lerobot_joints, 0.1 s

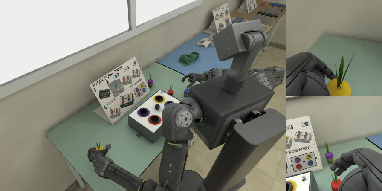R joints 32 72 -56 133 30 -31 103, 444 -140 203, 11 76 -65, 99 -14 0, 54, tips 12 6 105, 20 72 105, 5 72 105, -8 34 56, -18 33 50. L joints -36 19 46 106 69 -42 19, 313 504 59, 56 -43 -71, -61 -79 0, 23, tips 12 -13 104, 13 -61 106, 5 -37 55, -8 -33 50, -18 -33 45. Torso joints 829. Base. Camera -264 518 947, 66 -32 -68, -44 -90 0
{"right_j1.pos": 32.3, "right_j2.pos": 71.9, "right_j3.pos": -56.3, "right_j4.pos": 132.6, "right_j5.pos": 30.0, "right_j6.pos": -31.3, "right_j7.pos": 102.6, "right_grip.pos": 67, "right_thumb_x.pos": 12.5, "right_thumb_y.pos": 5.7, "right_thumb_z.pos": 104.8, "right_index_x.pos": 19.9, "right_index_y.pos": 72.3, "right_index_z.pos": 105.2, "right_middle_x.pos": 4.9, "right_middle_y.pos": 72.0, "right_middle_z.pos": 105.5, "right_ring_x.pos": -8.4, "right_ring_y.pos": 34.0, "right_ring_z.pos": 55.7, "right_little_x.pos": -18.0, "right_little_y.pos": 33.1, "right_little_z.pos": 50.2, "left_j1.pos": -36.3, "left_j2.pos": 18.6, "left_j3.pos": 46.3, "left_j4.pos": 106.3, "left_j5.pos": 69.4, "left_j6.pos": -41.7, "left_j7.pos": 19.0, "left_grip.pos": 28, "left_thumb_x.pos": 12.5, "left_thumb_y.pos": -13.4, "left_thumb_z.pos": 104.5, "left_index_x.pos": 12.7, "left_index_y.pos": -60.6, "left_index_z.pos": 105.6, "left_middle_x.pos": 5.3, "left_middle_y.pos": -36.6, "left_middle_z.pos": 55.4, "left_ring_x.pos": -8.5, "left_ring_y.pos": -33.5, "left_ring_z.pos": 49.8, "left_little_x.pos": -17.6, "left_little_y.pos": -32.9, "left_little_z.pos": 45.3, "t1.pos": 829.3, "forward.pos": 0.0, "left.pos": 0.0, "turn_left.pos": 0.0}

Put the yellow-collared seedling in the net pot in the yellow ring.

{"right_j1.pos": 32.3, "right_j2.pos": 71.9, "right_j3.pos": -56.3, "right_j4.pos": 132.6, "right_j5.pos": 30.0, "right_j6.pos": -31.3, "right_j7.pos": 102.6, "right_grip.pos": 67, "right_thumb_x.pos": 12.5, "right_thumb_y.pos": 5.8, "right_thumb_z.pos": 104.9, "right_index_x.pos": 20.1, "right_index_y.pos": 72.1, "right_index_z.pos": 105.6, "right_middle_x.pos": 4.9, "right_middle_y.pos": 72.1, "right_middle_z.pos": 105.5, "right_ring_x.pos": -8.4, "right_ring_y.pos": 33.9, "right_ring_z.pos": 55.8, "right_little_x.pos": -17.8, "right_little_y.pos": 33.2, "right_little_z.pos": 50.2, "left_j1.pos": -36.4, "left_j2.pos": 18.5, "left_j3.pos": 46.3, "left_j4.pos": 106.5, "left_j5.pos": 69.4, "left_j6.pos": -41.7, "left_j7.pos": 19.1, "left_grip.pos": 10, "left_thumb_x.pos": 13.4, "left_thumb_y.pos": -27.5, "left_thumb_z.pos": 102.4, "left_index_x.pos": 13.9, "left_index_y.pos": -47.3, "left_index_z.pos": 102.9, "left_middle_x.pos": 5.3, "left_middle_y.pos": -36.6, "left_middle_z.pos": 53.6, "left_ring_x.pos": -8.4, "left_ring_y.pos": -34.5, "left_ring_z.pos": 48.1, "left_little_x.pos": -17.6, "left_little_y.pos": -33.9, "left_little_z.pos": 43.5, "t1.pos": 829.3, "forward.pos": 0.0, "left.pos": -0.1, "turn_left.pos": 0.0}
